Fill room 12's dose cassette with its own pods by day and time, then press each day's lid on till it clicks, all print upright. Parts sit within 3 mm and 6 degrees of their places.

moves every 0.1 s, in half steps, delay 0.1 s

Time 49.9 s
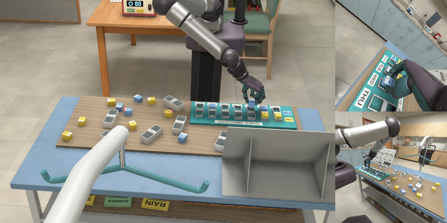C534 R592744636500600500599500490021t515529624i523565626m506565625r490542556l478541551e497645668

R496522499507496495500
R498524502505498497500
R500526502
R500526502
R500518502t500512497i499493498m500494499r500501500l500501500
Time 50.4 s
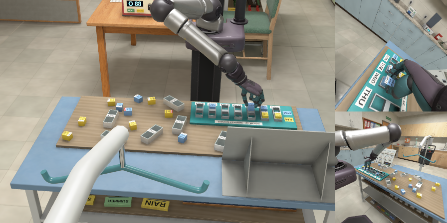C534 R591748635503600504600498491021t515529624i523565626m506565625r490542556l478541551e494653667

hold
hold
hold
R500500502t500509498i500495499m500496499
Rt500503499i500498499m500498499
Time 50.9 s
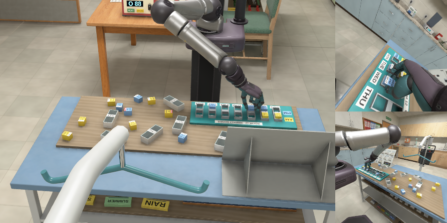C534 R591750635503600504600498491021t515528624i523565625m506565626r490543556l478542551e495654667

Rt500499500i500501500m500501500
R500496502t500497500i500503500m500503500
R500486502t500495500i500505500m500505500
R498474502t500498500i500502500m500503500r500499502l500499501
R494462499t500495500i500506500m500506500l501498503e489488514
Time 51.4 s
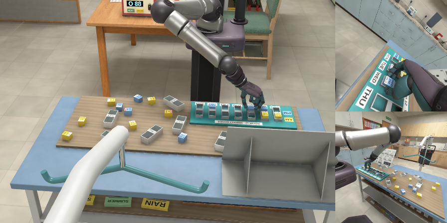C534 R591749635503600504600498491030t514524624i524569625m506569626r490543556l478542551e495654667

R487454493500502500500r500498506l501497504
R469450481500504500500r500499504l501499505
R448452468498508500500
R419466451498512500500r500500502l500500503
R396480436498516502500t501500500r500500502
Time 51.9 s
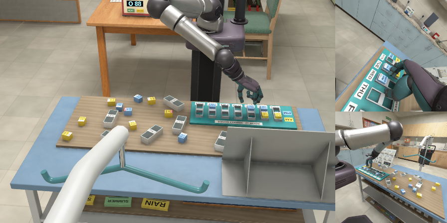C534 R586740631503600503599498488038t514520624i524574625m506574626r490541562l479540557e491650672

R378490423500518502500r500500502l500500502
R371496418500520502500r500500502e455530543
R365498416500520502500r500500502e461534538
R363500416498522502500e468534532
R363498416498522502500e476530523
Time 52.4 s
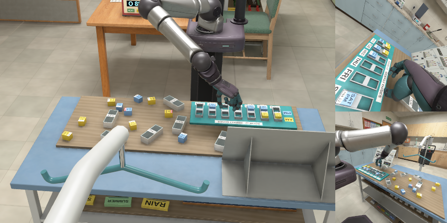C534 R560739615502600502597498475038t515520624i524574625m506574626r490541565l478539559e481655681

R364500414498522502500e485528513
R364506414497520503500e491534502
R365514414497520503500
R372520420499520504500
R385522429500518502500
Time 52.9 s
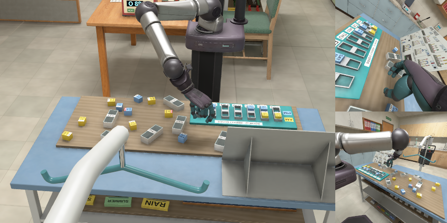C534 R531740596501600500592499461038t515520624i524574625m506574626r490541565l478539559e477662684

R410524445500514502500
R435524461498510502500
R464522478
R484518490
R496514499
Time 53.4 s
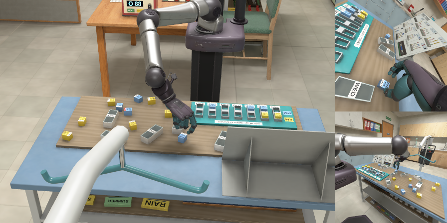C534 R515745586501600500588499453038t515520624i524574625m506574626r490541565l478539559e479669681

R500510500
hold
hold
hold
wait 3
R502498502
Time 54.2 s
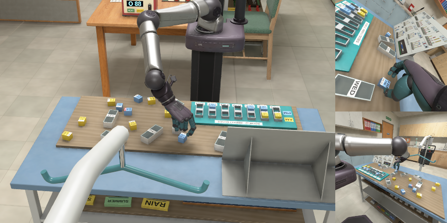C534 R515747586500600500588500453038t515520624i524574625m506574626r490541565l478539559e479670680

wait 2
R501518504502502500500
R501536504t500505500i500495500m500494499
R501540504
R502528502i500495500m500494500
Rt500504500i500495500m500495500
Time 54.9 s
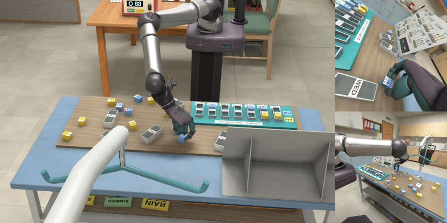C534 R515752586500600501588500452030t515524624i524569625m506569625r490541565l478539559e480672679

Ri500495500m500495500
Rt500504500i500495500m500495500
Rt500499500i500495500m501500500
Rt500504499i500498499m500499499
R500498502t500510498i499497499m500496498r500500498l501500498
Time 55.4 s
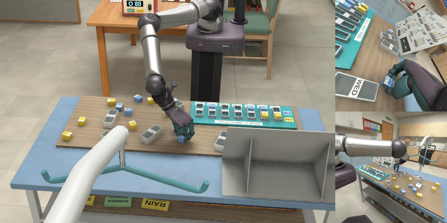C534 R515753586500600501588500452024t515525625i524564626m507565626r490541565l478539559e480673679

R500486502t501515496i499496498m499494497r500500497e497502505
R502470502t501513497i499495498m500494498l501501497e497492503
R507454506t501513497i499493498m500493498r500500497
R512442511500498500500t501512497r500500497l501500498
R525438526500494500500l500500498
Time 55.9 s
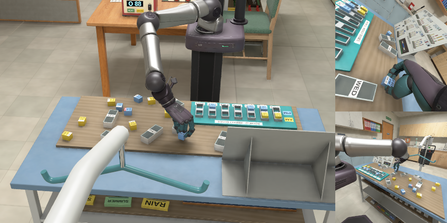C534 R515749587500600501588500452021t515528624i524564625m507564625r490541562l479540556e479672680

R539440544500490500500r500500497l500500498
R561454565500486500500
R580472583500482500500r500501497l500501498
R593486599500480500500e481470539
R599494606500478500500e484474535
